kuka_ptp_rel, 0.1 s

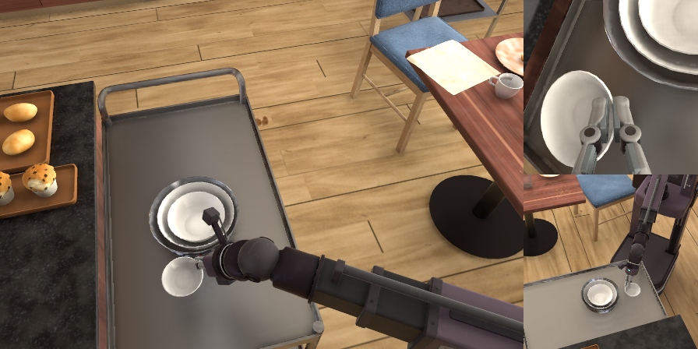R joints -11 68 62 -3 -44 -144, 789 134 971, 72 10 -69, -24 -90 -38, 3. Torso joints 605. Camera 491 375 1757, 30 -51 -80, -86 -51 0

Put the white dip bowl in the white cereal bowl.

PTP_REL {A1 0.01, A2 0.7, A3 0.7, A4 0.07, A5 -0.56, A6 -0.05}
GRIP(0.0)
SET_torso({t1 3.8})
